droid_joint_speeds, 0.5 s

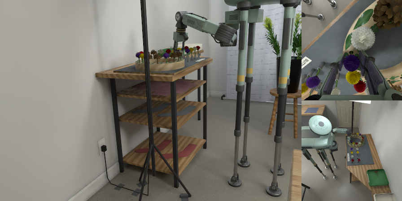R joints -107 95 64 131 -112 -95 7, 513 192 942, 18 -11 -98, 57 82 1, 40. Torso joints 606. Base. Camera -249 1802 1130, 51 -81 -28, -85 -52 -6

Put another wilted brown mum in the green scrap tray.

[0.00, 0.00, -0.01, 0.00, -0.01, 0.00, 0.00, 0.53, 0.000, 0.000, 0.000, 0.000]
